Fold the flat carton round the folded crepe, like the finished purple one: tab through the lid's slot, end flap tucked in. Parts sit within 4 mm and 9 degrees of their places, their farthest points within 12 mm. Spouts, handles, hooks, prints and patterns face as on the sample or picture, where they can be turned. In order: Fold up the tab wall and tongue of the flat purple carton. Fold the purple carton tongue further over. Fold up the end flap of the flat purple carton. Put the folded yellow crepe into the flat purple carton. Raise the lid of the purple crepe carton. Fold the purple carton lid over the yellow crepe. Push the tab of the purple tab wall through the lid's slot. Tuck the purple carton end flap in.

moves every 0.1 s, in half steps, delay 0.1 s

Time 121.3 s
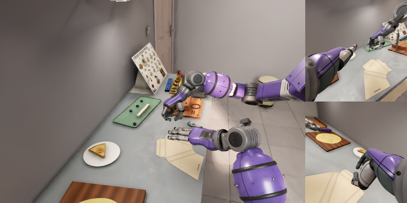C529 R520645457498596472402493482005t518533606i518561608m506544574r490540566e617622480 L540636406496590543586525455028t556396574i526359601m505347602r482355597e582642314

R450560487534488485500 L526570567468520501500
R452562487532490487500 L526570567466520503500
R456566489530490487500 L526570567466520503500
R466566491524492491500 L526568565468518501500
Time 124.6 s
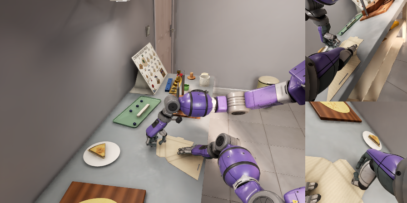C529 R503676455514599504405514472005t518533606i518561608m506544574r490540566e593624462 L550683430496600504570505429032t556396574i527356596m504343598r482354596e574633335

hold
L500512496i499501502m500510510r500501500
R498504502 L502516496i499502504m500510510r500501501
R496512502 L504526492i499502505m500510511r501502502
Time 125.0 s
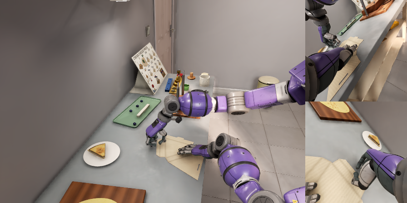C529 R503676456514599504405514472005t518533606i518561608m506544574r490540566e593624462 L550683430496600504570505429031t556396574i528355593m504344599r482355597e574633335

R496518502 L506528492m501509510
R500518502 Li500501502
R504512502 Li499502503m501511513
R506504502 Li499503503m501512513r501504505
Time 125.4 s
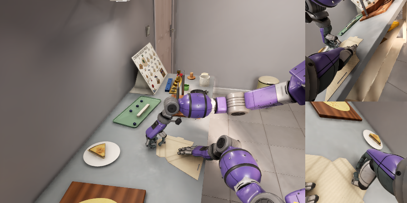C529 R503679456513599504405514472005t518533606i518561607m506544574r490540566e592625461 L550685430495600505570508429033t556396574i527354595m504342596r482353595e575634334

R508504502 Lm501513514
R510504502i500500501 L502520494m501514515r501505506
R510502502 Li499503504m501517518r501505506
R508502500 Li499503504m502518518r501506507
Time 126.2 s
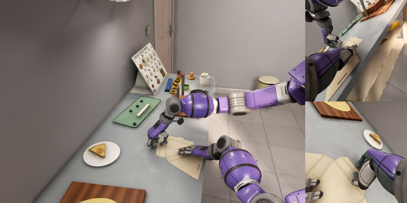C529 R505678456513599504405514472007t518533606i517565610m506544574r490540566e595626463 L550684430494600506570509429031t556396574i527356596m504344598r482355597e575635334

R510490502496500512500i501492497 Li499503503m502519518
R512492500496500512500i501491496 Lm502520519
R514496500496500512500i502490495 Lr501506506
R516500500496500510500i502489495 Lm501521519
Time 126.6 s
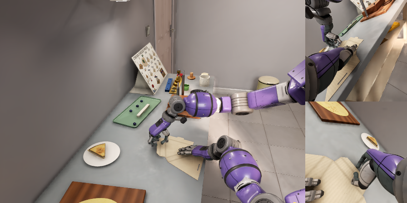C529 R506675456505600502404506472007t518533606i517566610m506544574r490540566e599627466 L550684430494600506570509429030t556396574i527357597m504344599r482355598e575634334

R514502500496498506500i502488494 Lm501521519
R512506500498498502500 Li500501503m501521519r501504504
Ri503487493
Ri503487493 Li499502503m501521519
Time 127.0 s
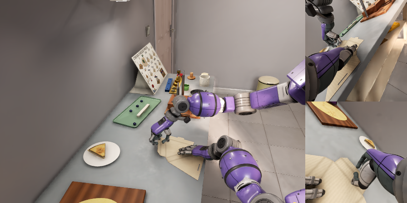C529 R506674456499600500404499472007t518533606i517565609m506544574r490540566e603629468 L550684430493600506569509429030t556396574i527357597m504345600r483356599e575634334

Ri503486493 Lm501522520r500503503
R508510500502498494500 Li499502502
R504508500505500482500
R488496500507502474500i499501501
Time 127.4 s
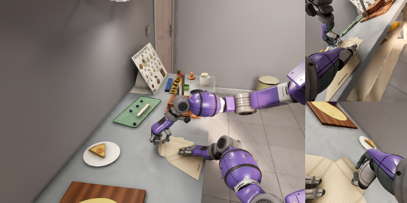C529 R508675456501600500404501472002t518533606i520555604m506544574r490540566e603629468 L550684430493600507569509429030t556396574i526357598m504345601r483356598e575635334

R478496499505500480500i498508505 Li500501501r500502503
R476506499i498509505 Lr500502502
R482512503 Lm501523520
R486512502 Li500501501
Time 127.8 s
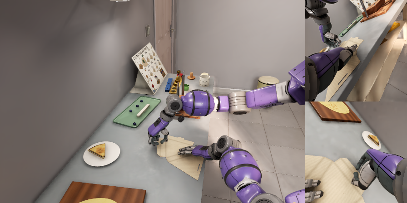C529 R505675456513599504405514473003t517533606i518558607m506544574r490540566e595625463 L550684430493600506569509429030t556396574i526357597m504345600r482356599e575635334

R492514502 Lr500502502
R496514500
R500512502 Lm501524520
R502512502
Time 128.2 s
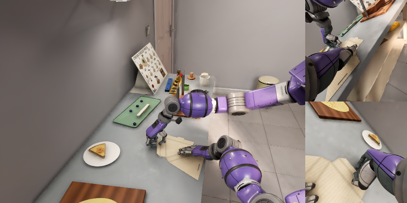C529 R503677456513599504405513473004t517533606i518561608m506544574r490540566e593625462 L550684430493600506569509429030t556396574i526357597m504345600r482356598e575635334

R506510502 Li501501501r500501502
R508506500 Lm501525521
R510502500 Lr500501501
R508502500500500498500 Li500501500r500501500
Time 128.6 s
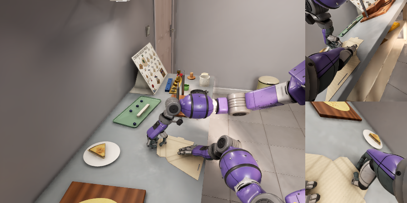C529 R504679456513599504405513473004t517533606i518561607m506544574r490540566e595626462 L550684430493600506569509429030t556396574i527357597m504346601r482356599e575634334

R506502502 Lm501526521
R504500500
R504498500i500497500 Li500502502r500501502
R504494500 Lr500500501
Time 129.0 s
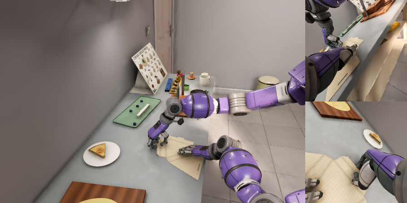C529 R505678456513599504405514473006t517533606i518563608m506544574r490540566e595626463 L550684430493600506569509429029t556396574i527358597m504346601r482356598e575634334

R506494502498500504500i501496499 Lm501527522r500501502
R508494502498500508500i501495498 Lr500501500
R512498502496500510500i501494498 Lr501500500
R514500500496500512500
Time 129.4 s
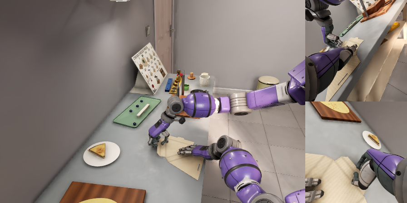C529 R506677456510599503404511473006t518533606i518564609m506544574r490540566e597627465 L550684430493600507569509429029t556396574i527358598m504346601r482356599e575634334

R514502500496500512500i501493497
R514504500496500510500i501492497 Li499501502m501527522r499500500
R514504500i502491496
R516506500i502490496 Lr499500499
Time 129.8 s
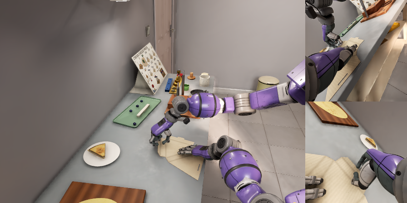C529 R507675456500600500404500473007t518533606i517565609m506544574r490540566e604629468 L550684430493600507569509429029t556396574i527358598m505346601r483355598e575635334

R516508500502498494500i502489495 Li500499500m501528522
R516508500502498488500 Li500499499
R510506502504500486500 Li500499499
R506508502504500486500 Li500499498
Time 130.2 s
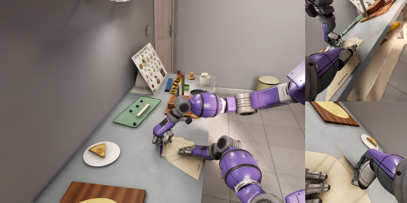C529 R510676455504600501404504473003t518533606i519558606m506544574r490540566e604629468 L550684430493600507569509429030t556396574i527356597m504346601r482355597e575635334

R504508500i500499500 Li500499499
R504508500i500501501 Li500499498
R502508500i499502502
Ri499503503
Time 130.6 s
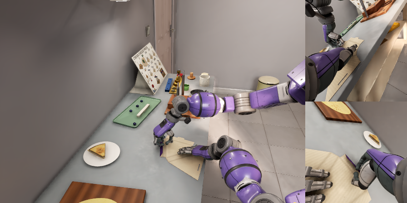C529 R511677456510599503404510473001t517533606i519555605m506544574r490540566e603628468 L550684430493600507569509429030t556396574i527357598m504346601r482355597e575634334

R496498500i499504503 Li500498498
R492492500i499505503 Li500498497
R486486500i499506503
R484486500 Li500499497
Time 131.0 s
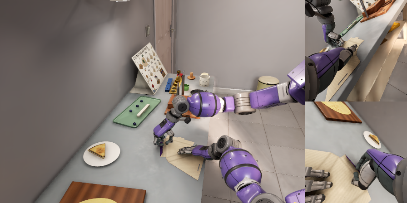C529 R511676456510599503404510473003t517533606i519557606m506544574r490540566e602628468 L550684430493600507569509429030t556396574i527357597m504346601r482355597e575634334

R484484500500500504500i499504502
R488482504498500508500t500498500i499504500 Li500498496
R495480522496500512500t500492501i499508499 Li501498496
R501484536494498514500t499487500i499512498 Li501498495
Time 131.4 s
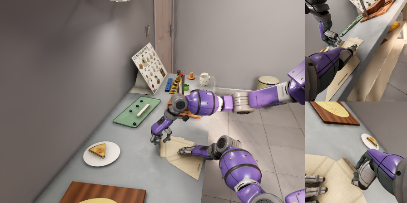C529 R508672456507600502404507473006t517533606i518563609m506544574r490540566e601627467 L550684430493600507569509429029t556396574i526357598m504346601r482355597e575635334

R515494536496486512500t498488501i499511499 Li501497494
R529504527496472506500t498491501 Li500497495m501527522
R535508519498468502500t499496500 Li500501501
R537510519498466502500
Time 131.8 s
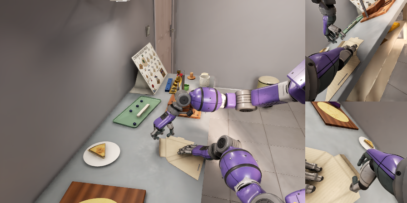C529 R511670462499600500407499463025t516519607i516575607m506544574r490540566e606626472 L550684430493600507569509429031t556396574i527354593m504346601r482355597e575634334

R539512517498466502500 Li500503504
R539512517498466502500
R539512517498466500500
R539510519498466500500
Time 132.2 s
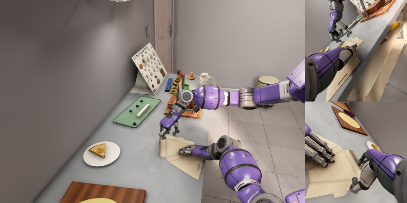C529 R519672465497600498419497442027t516518607i516576607m506544574r490540566e611625475 L550684430493600506569509429030t556396574i527357596m504346601r482355597e575634334

R539510517498466502500
R539512517498466502500
R532510515498472500500
R524508513500478500500
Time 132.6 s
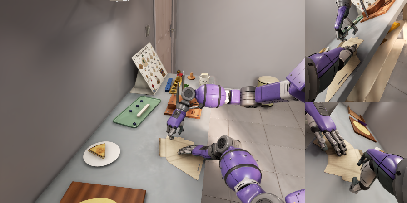C529 R527674469496600496436495424027t516518607i516576607m506544574r490540566e613625477 L550684430493600506569509429030t556396574i527357596m504346601r482355597e575635334

R512506508500488500500 Lm501528523
hold
hold
hold
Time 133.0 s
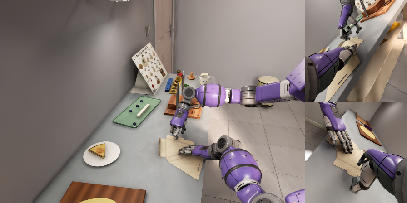C529 R531675470497600496444494417027t516518607i516576607m506544574r490540566e614624477 L550684430493600506569509429030t556396574i527357596m504346601r482355597e575635334

hold
Lm501529523
R498502500
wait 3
R498512496 Lm501530523
R498522492
R498524490
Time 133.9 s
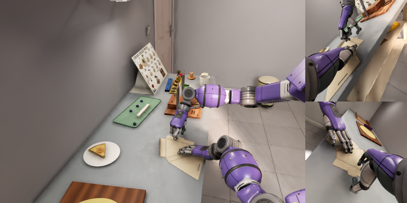C529 R530677470497600496444495417027t516518607i516576607m506544574r490540566e613624477 L550684430493600507569509429030t556396574i527357596m504346601r482355597e575634334

R496516492
R494510492
R494506490
R494506486
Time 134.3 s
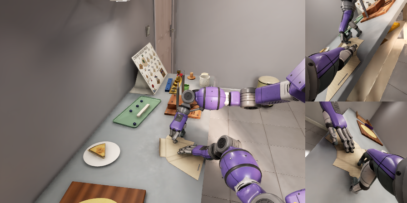C529 R530679468497600496444495418027t516518606i516576607m506544574r490540566e613626476 L550684430493600507569509429029t556396574i527357596m504346601r482355597e575634334

R492506484t501500500
R494504486
hold
R496502490
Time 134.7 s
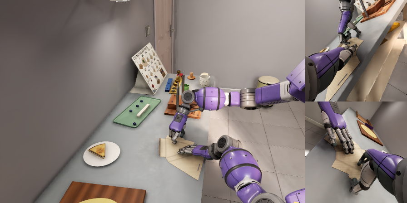C529 R529679467497600497444495418030t515515607i516576607m506544574r490540566e612626475 L550684431493600507569510429029t556396574i527357596m504346602r482355597e575634334

R496498490t502503499
R496492490t502504498
R494488488496500500500
R494484486490500504500t502505497
R492482484484500510500t502505497
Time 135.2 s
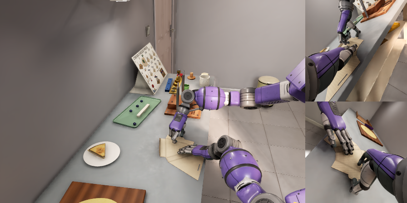C529 R529677467497600496444495417030t515515608i516576607m506544574r490540566e612626475 L550684431493600507569510429029t556396574i527357596m504347602r482355597e575635334

R491482482480500513500t502505497 Lm503528522
R491484480480500513500t502505497
R489488476478500513500
R487494472476500515500
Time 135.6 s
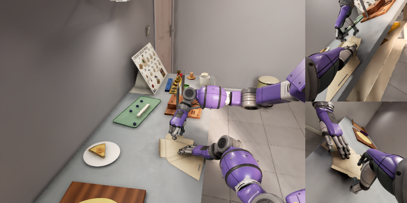C529 R528672465489598485445481419027t516518606i516576607m506544574r490540566e614627476 L550684430493600507570510429029t556396574i527357596m503347602r482355597e575635334

R489502472476500515500 Lm504528522
R489506476478500513500t501498501
R489510478480500513500t501496502 Lm503528522
R489508478482500511500t500495502
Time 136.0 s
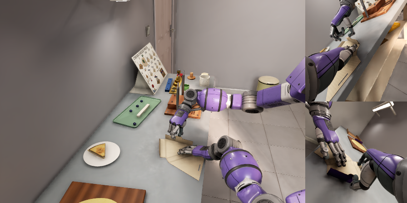C529 R526670459479593470448464423022t517523604i516576607m506544574r490540566e614630473 L550684430493600507570510429029t556396574i527357596m504346602r482355597e575635334

R489506480488500506500t500496501
R489510482496500502500t499497501
R490516484502500498500
R492520486506500496500
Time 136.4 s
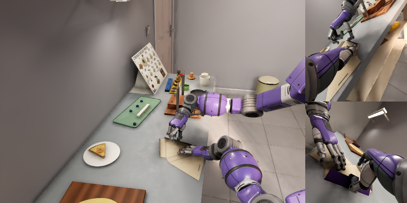C529 R523672454475589463450455426027t517517606i516576607m506544574r490540566e613633470 L550684430493600507570510429029t556396574i527357596m504346602r482355597e575635334

R494520492506500496500t499499500
R494514496504500498500
R496504500
R500498504498500502500
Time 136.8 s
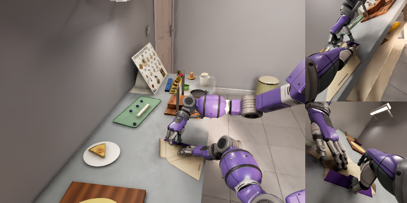C529 R523674453477591466449459425028t517517607i516576607m506544574r490540566e612633469 L550684430493600507570510429029t556396574i527357596m504346602r482355597e575635334

R502490508494500504500t499500500e506496510
R504484514492500504500
R509484522
R511486526
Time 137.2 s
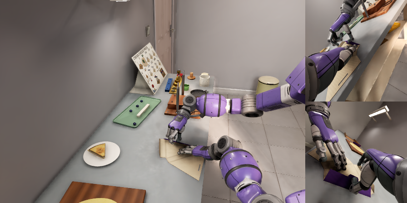C529 R523672454475590463450456426028t516517607i516576607m506544574r490540566e613632471 L550684430493600507570510429029t556396574i527357596m504346602r482355597e575635334

R511488528506500496500t500501500
R511490526514500492500
R507486520522500485500t501501500
R504480516525502481500
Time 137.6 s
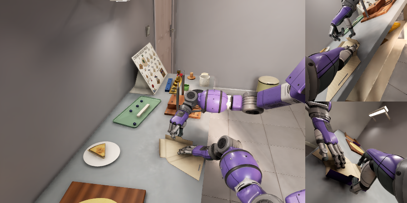C529 R526669459477592467449460424027t515517607i516576607m506544574r490540566e615630474 L550684430493600507570510429029t556396574i527357596m504346602r482355597e575635334

R496484506521506481500
R488496498514512486500
R478502495510520488500
R474504493510526486500
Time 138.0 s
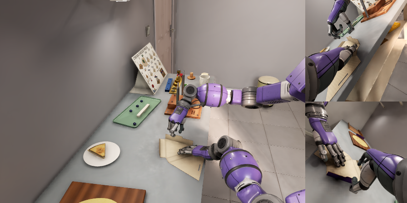C529 R526666461488598482441478422027t516518607i516576607m506544574r490540566e615626477 L550684430493600507570510429029t556396574i527357596m504346602r482355597e575635334

R472502491512526484500
R474504491513526482500
R474504493514526484500
R474504493512526484500 Lm502528522
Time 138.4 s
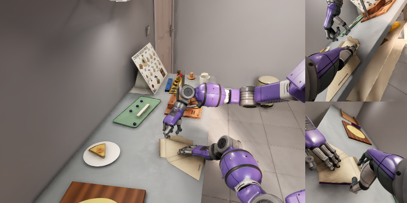C529 R521667460497600492426492433027t516518607i516576607m506544574r490540566e611624476 L550684430493600507570510429029t556396574i527357596m504346602r482355597e575635334

R472504493512526484500
R472504493514528484500
R472504493514528484500
R474506493512526484500
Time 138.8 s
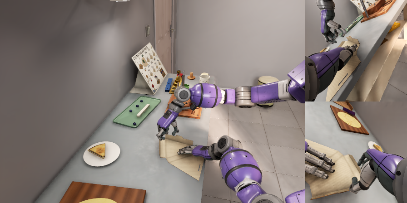C529 R516667459509600501414508450027t516518607i516576607m506544574r490540566e604623473 L550684430493600507570510429029t556396574i527357596m504346602r482355597e575635334

R472508493511526482500
R472514495513524482500
R476530497512514484500
R482542499508506484500
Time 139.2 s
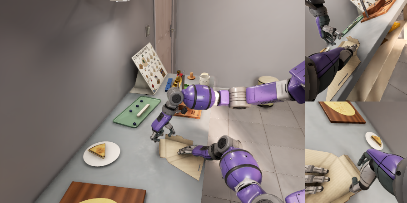C529 R511669457522597507408523468027t516518607i516576607m506544574r490540566e595621467 L550684430493600507570510429029t556396574i527357596m504346602r482355597e575635334

R490532500
R494512500
hold
hold
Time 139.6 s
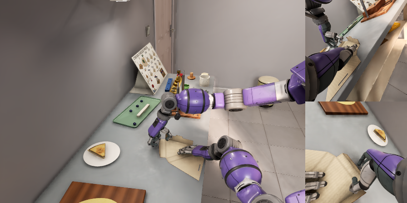C529 R509674457529595509409531471027t516518607i516576607m506544574r490540566e589620462 L550684430493600507570510429029t556396574i527357596m504346602r482355597e575635334

R504510498500498500500 Lm503528522
R508518496500496500500
R512518498
R510512500
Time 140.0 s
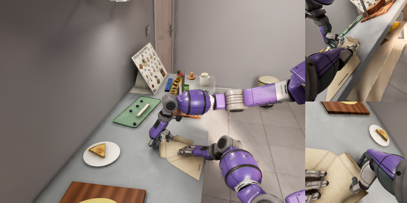C529 R510676456529595510410531470027t516518607i516576607m506544574r490540566e590621462 L550684430493600507570510429029t556396574i527357596m504346602r482355597e575635334

R510506502
R510504502
R510504502
R510504502
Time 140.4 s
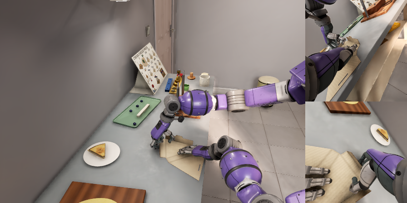C529 R512677456528595510410530470028t516518607i516577607m506544574r490540566e593622464 L550684430493600507570510429029t556396574i527357596m505346602r482355597e575635334

R508502502
R508500502
R506496502i501496500
R506494502
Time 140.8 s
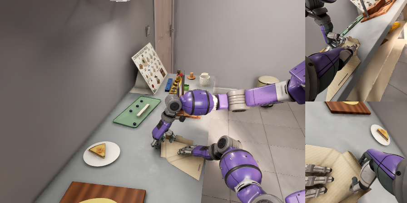C529 R513676456528595510410530470029t516518607i516580608m506544574r490540566e594623465 L550684430493600507570510429029t556396574i527357596m505346602r482355597e575635334

R510492502i501494500
R512492502i501493500
R516494502i501492499
R520498501i501491498 Lm502528522
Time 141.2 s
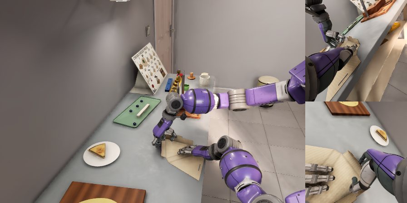C529 R514674456528595510409530470030t516518607i515581609m506544574r490540566e595622466 L550684430493600507570510429029t556396574i527357596m505347602r482355597e575635334

R524502501i502490498
R526504501i502490498
R528508501i501491500
R522502501
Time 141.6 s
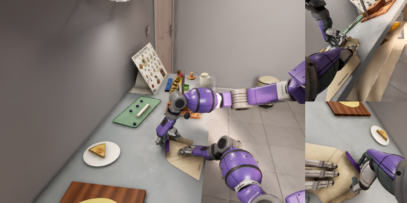C529 R519673456528595510410530470026t516518607i517574607m506544574r490540566e599623469 L550684430493600507570510429029t556396574i527357596m504346602r482355597e575635334

R520504501i500497500
R516506502
R512510502i500501500
R508514500
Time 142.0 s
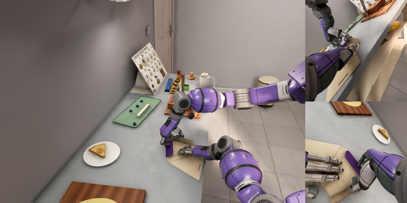C529 R523673456529595510410530470024t516518607i517571607m506544574r490540566e602624471 L550684430493600507570510429029t556396574i527357596m504347602r482355597e575635334

R504512500i500503501
Ri499504501
R496502502i499505502
R492494502i499505502
